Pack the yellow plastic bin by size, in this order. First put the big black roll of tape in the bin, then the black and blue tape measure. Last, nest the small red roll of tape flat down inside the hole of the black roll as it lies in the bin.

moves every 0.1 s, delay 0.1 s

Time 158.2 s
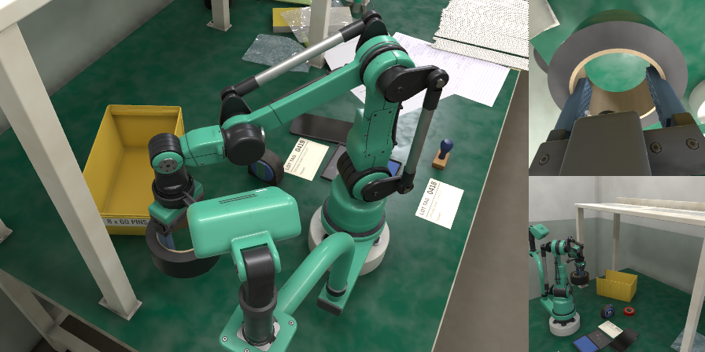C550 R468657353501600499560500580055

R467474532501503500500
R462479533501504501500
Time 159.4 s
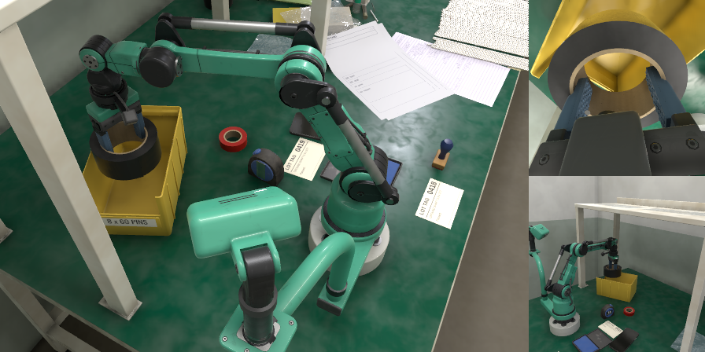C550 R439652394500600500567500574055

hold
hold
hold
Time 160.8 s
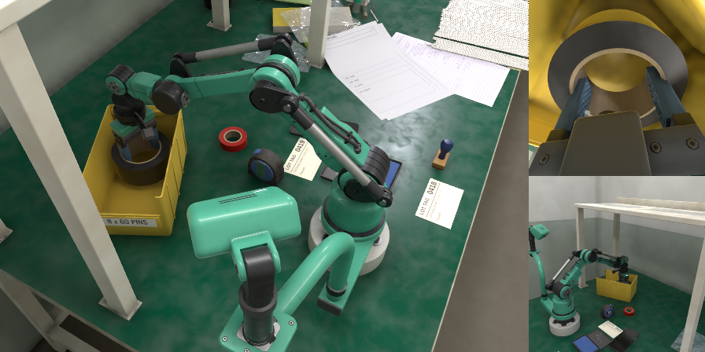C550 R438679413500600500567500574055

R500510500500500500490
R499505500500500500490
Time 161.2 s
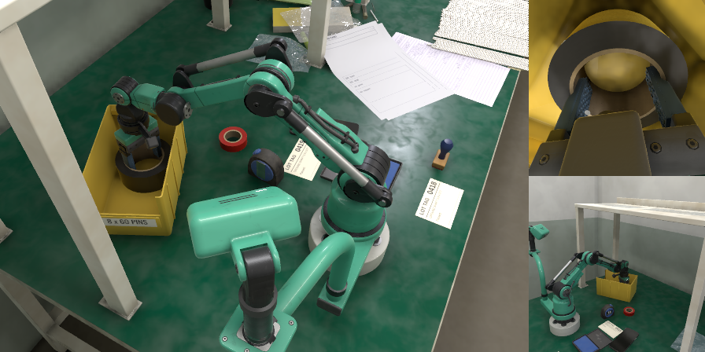C550 R438685413500600500566500575054

R500501500500500500497
hold
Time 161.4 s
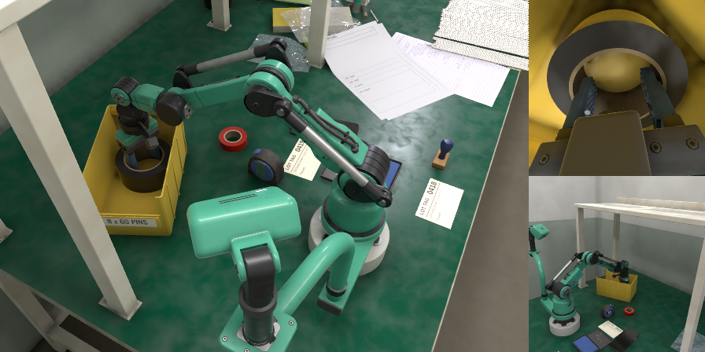C550 R438685413500600500566500575044

hold
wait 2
R500493499
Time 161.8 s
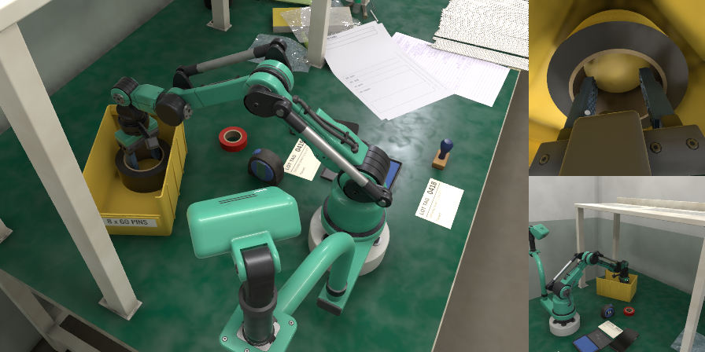C550 R438685413500600500566500575042

R500486500
R500482500
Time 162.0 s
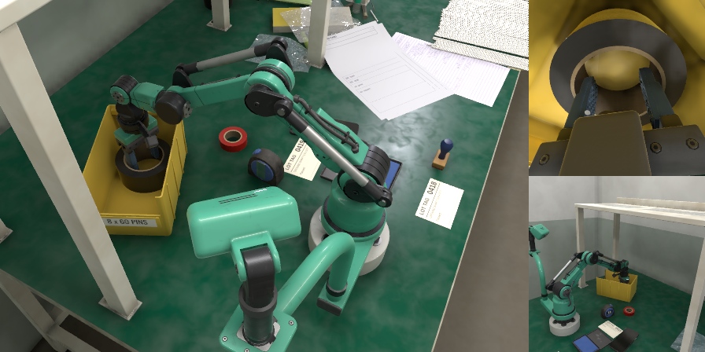C550 R438683413500600500566500575042

R501480500
R502472500
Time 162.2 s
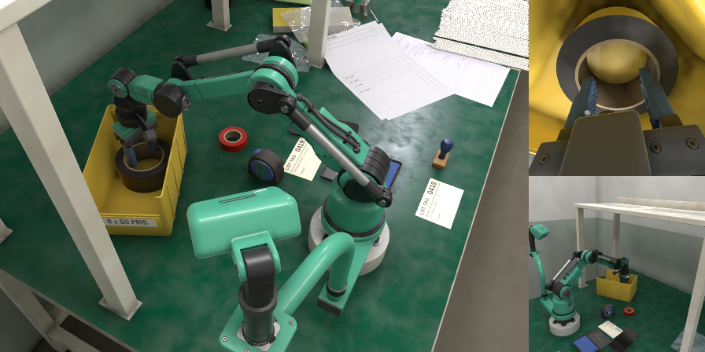C550 R438679413500600500566500575042

R505464500500499500500
R513459501500498499500
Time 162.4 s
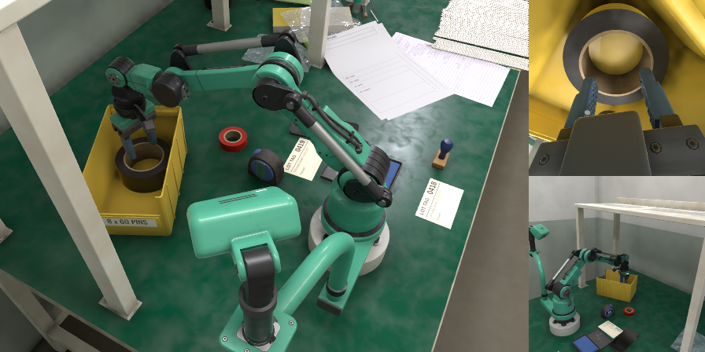C550 R439672413500600500566500575042

R523458501500496497520
R535466501500495496500
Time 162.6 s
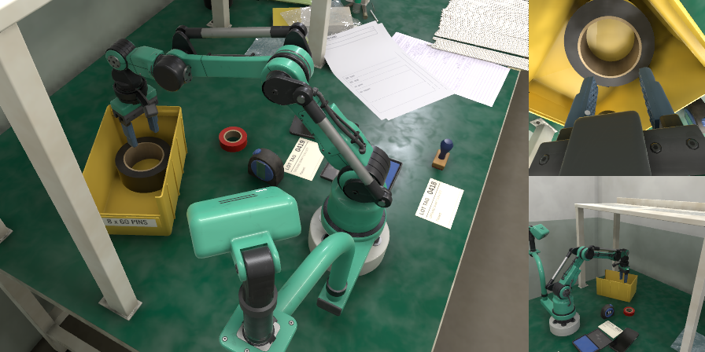C550 R442663413501600500565499576042

R544478501500495496500
R549491501499495496500
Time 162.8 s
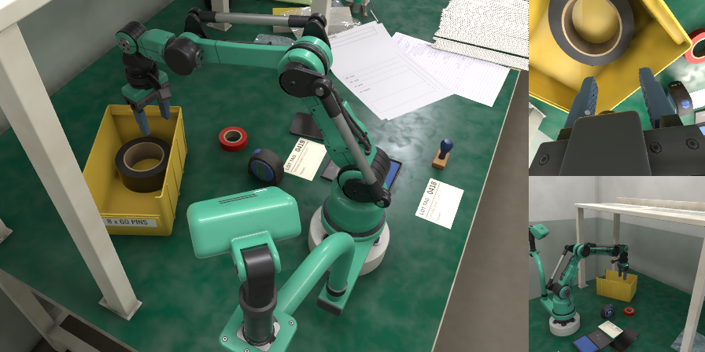C550 R451657414504600500562498579042

R551502500498496497500
R552507500498497497500
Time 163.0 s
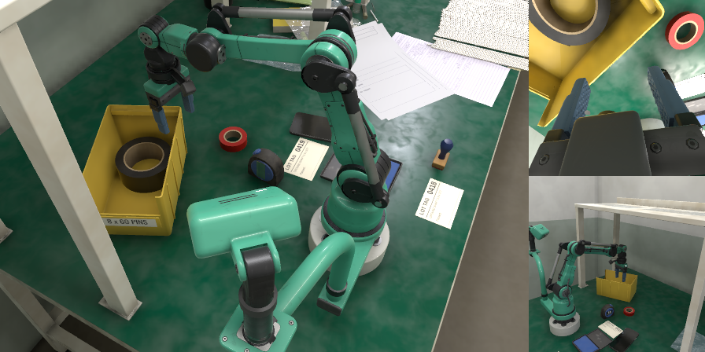C550 R462656414506600499559497581062

R552509500498497497500
R551512499497498498500
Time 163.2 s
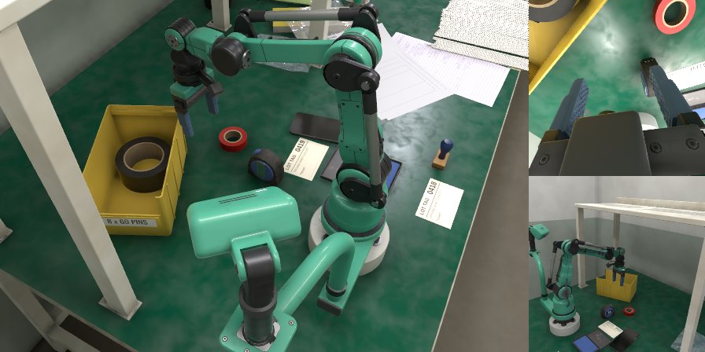C550 R473657414508600498557497582062

R551516499497499498500
R547521498497499498500
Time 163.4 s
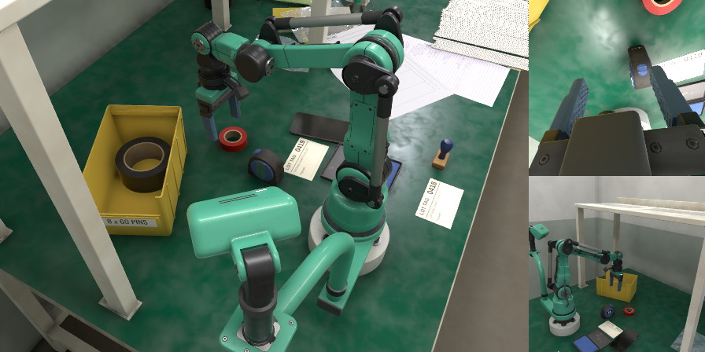C550 R484660414509599496556498583062

R540524497497499498500
R528524497
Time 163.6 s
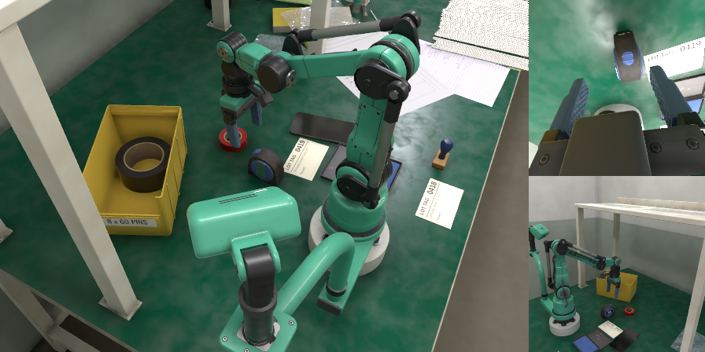C550 R495666413511599493555500584062

R515520497499499499500
R505511498
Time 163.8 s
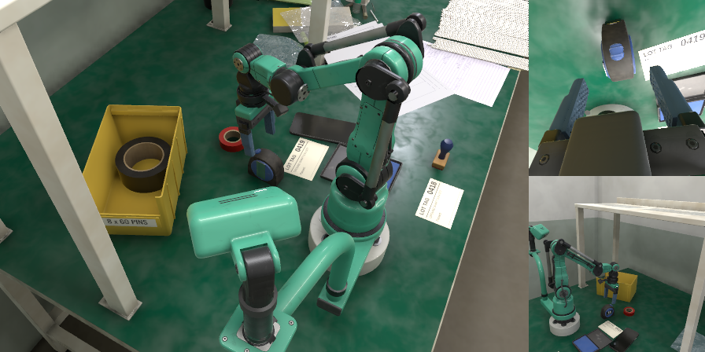C550 R498670413511599493555500584062

R501504500
hold
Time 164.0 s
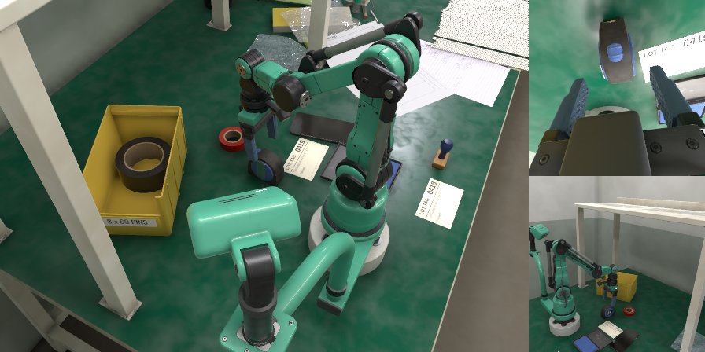C550 R499672412512599492554500584062

R500500500
R500501500
R501506500500501500500
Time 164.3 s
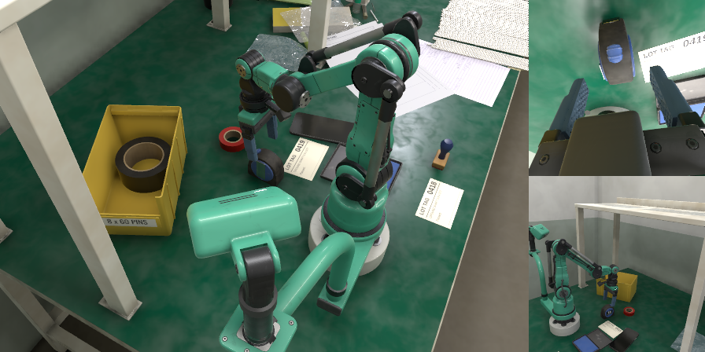C550 R499672412512599492554500584062

R502512499500502500500
R502516499
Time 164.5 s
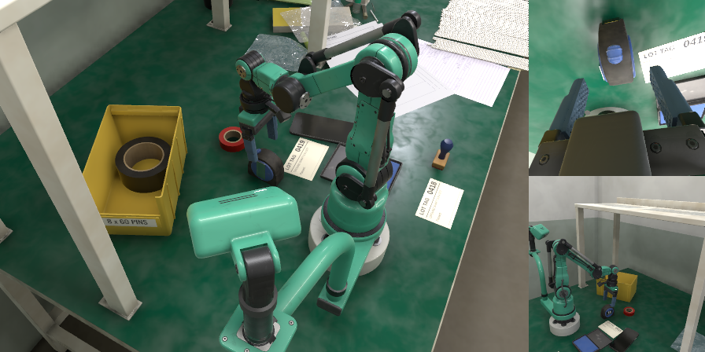C550 R499673412512599492555500584062

R502519499
R502519499
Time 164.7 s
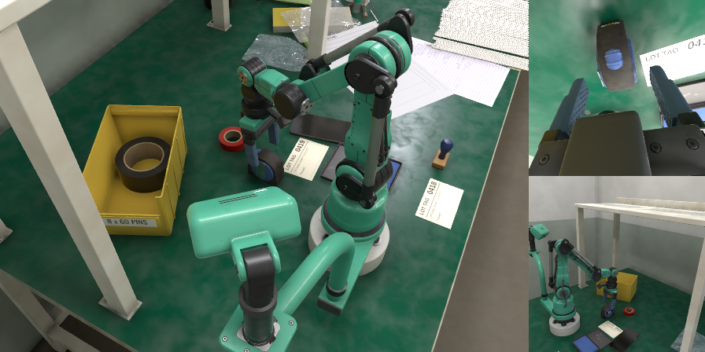C550 R500676412512599492556500583062

R502517498
R502514499
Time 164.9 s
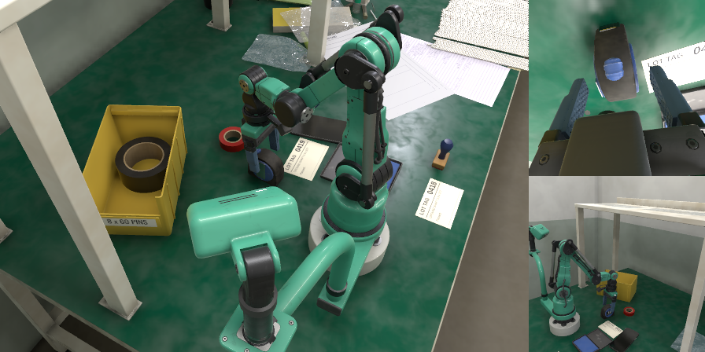C550 R500681412512599492556500583062

R501511499500500500460
R500506499500500500460
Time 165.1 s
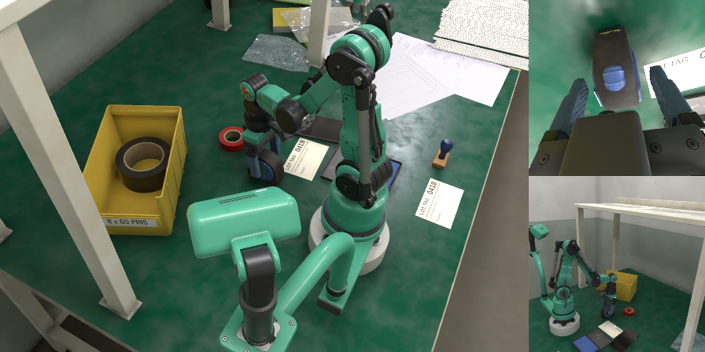C550 R501684411512599492556500583062

R500502500500500500460
hold
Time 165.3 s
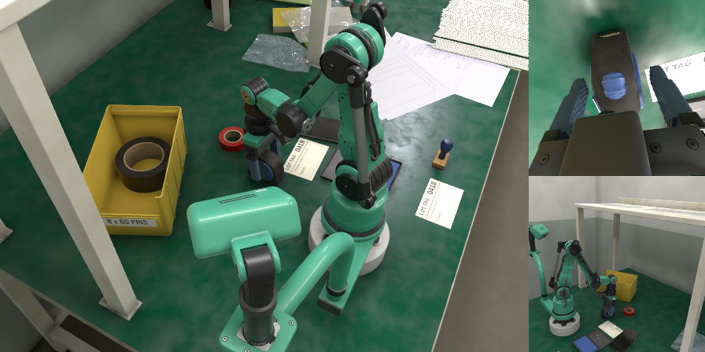C550 R501685411512599492556500583062

R500501500500500500472
hold
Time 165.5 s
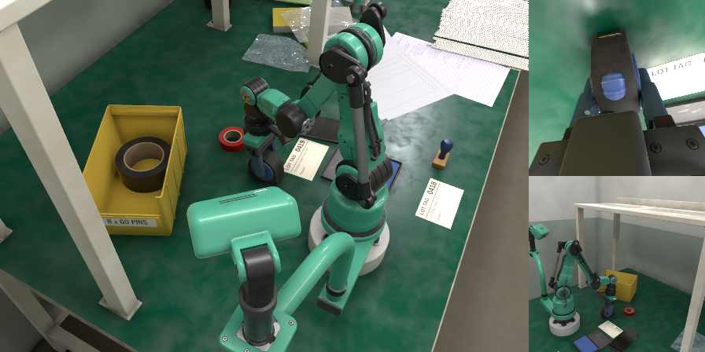C550 R501685411512599492556500583032

hold
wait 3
R499491499
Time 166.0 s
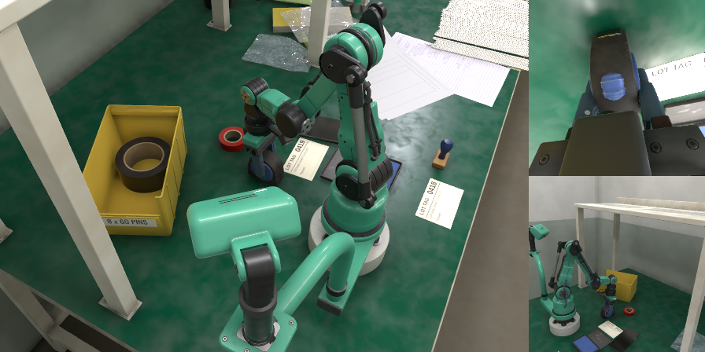C550 R501685411511599492556500583032

R497481498500499500500
R490471495500496500500
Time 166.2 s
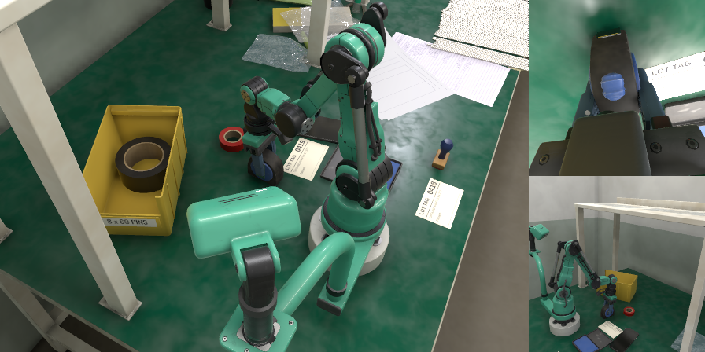C550 R501684411511599492556500583032

R482462490500494500500
R475461484500491501500
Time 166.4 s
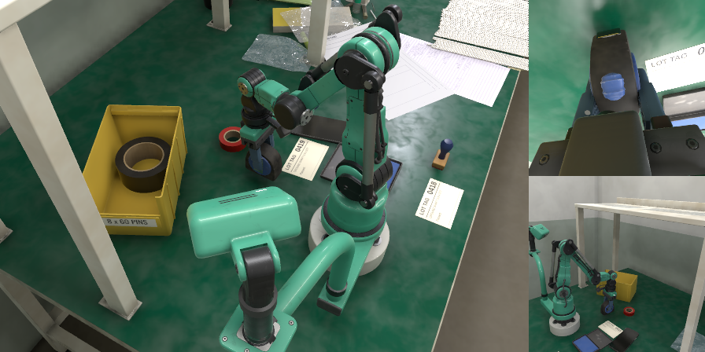C550 R499678410512599493553500584032

R472463480499490501500
R470466478499489501500
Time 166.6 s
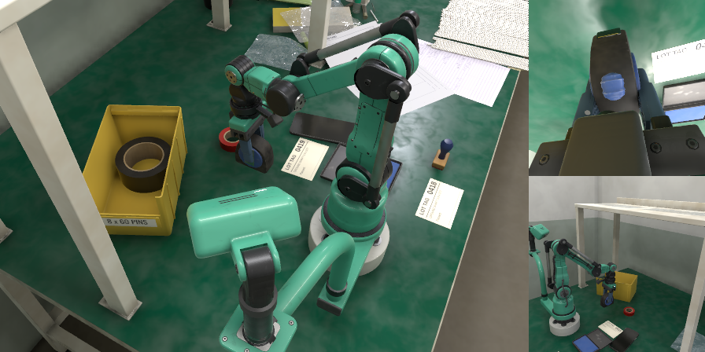C550 R494669407512599493548500588032

R469467476499489501500
R466471476500490501500
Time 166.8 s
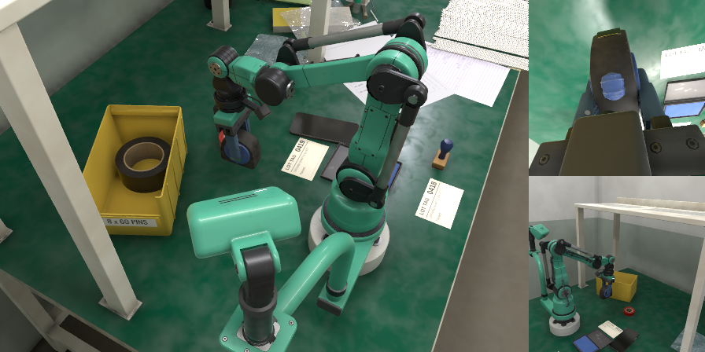C550 R487662402512599494541501591032

R462475478500491501500
R458480478499493501500
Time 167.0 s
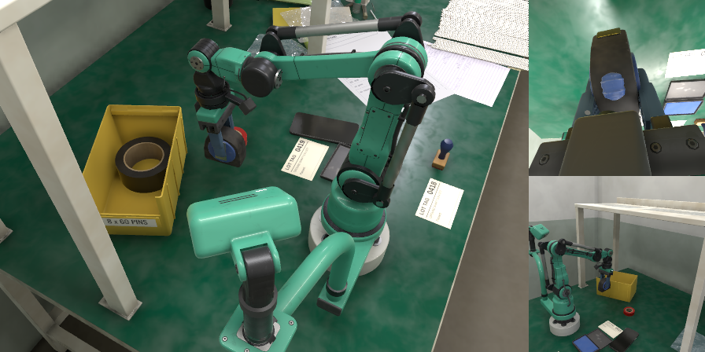C550 R480655397512599495534501594032

R455485479499496501500
R454491479
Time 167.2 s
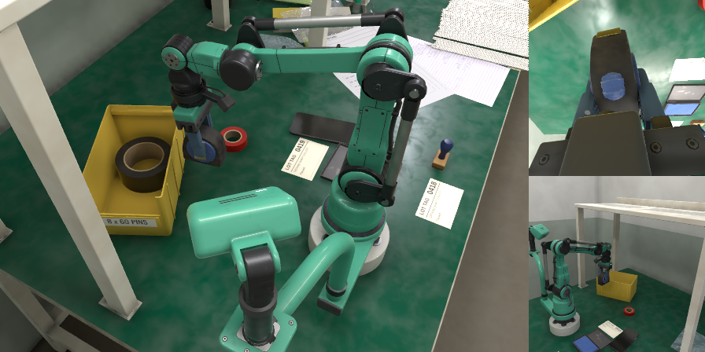C550 R471651392512599495528502596032

R454496480
R453500481500504500500
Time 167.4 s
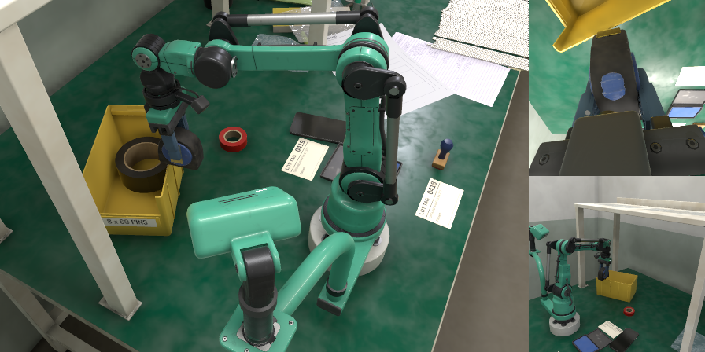C550 R462648388511599495527502596032

R455504484500507500500
R469507493500507500500
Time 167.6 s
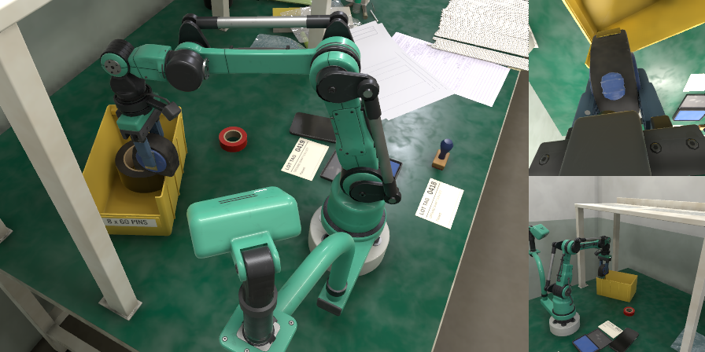C550 R452648383511599495529502596032

R480508499500507500500
R491506502500505500500
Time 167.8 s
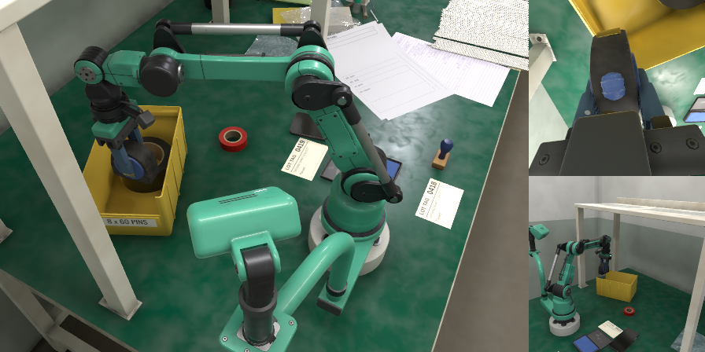C550 R445649381511599494534502594032

hold
hold
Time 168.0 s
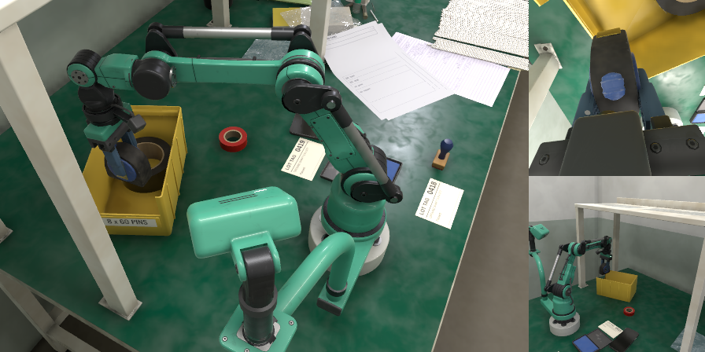C550 R443651381511599494538502593032

hold
R498509504501501500500
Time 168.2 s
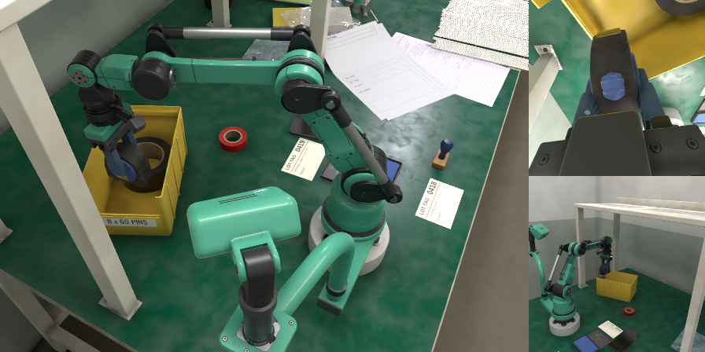C550 R442651382511599494538502593032

R496521507501503500500
R495532509500504499500
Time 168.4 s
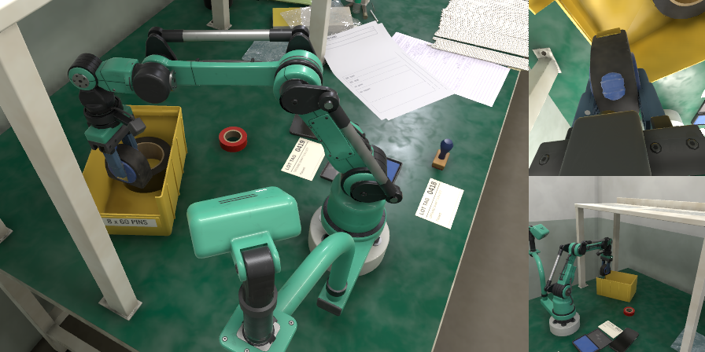C550 R442654383511599495539501592032

R496540511500505499500
R498542509500507499500
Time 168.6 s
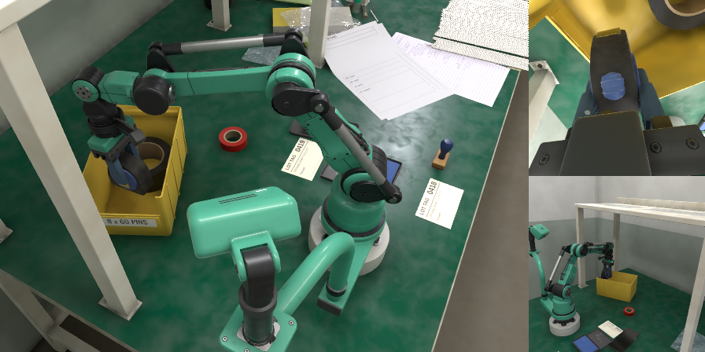C550 R441662385512599494542501591032

R500542506500508499500
R502537504500506499500
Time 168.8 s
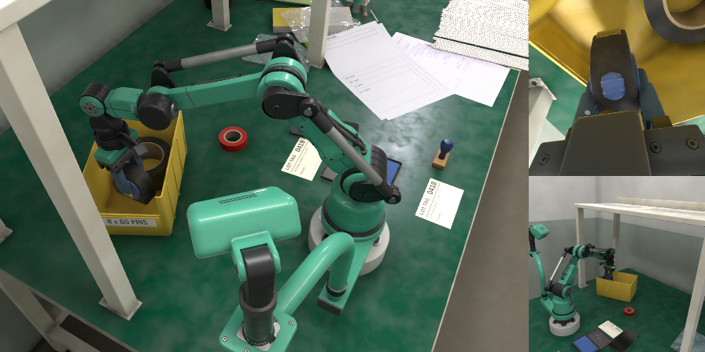C550 R441674387512599493548500588032

R502530504501505500500
R501520503
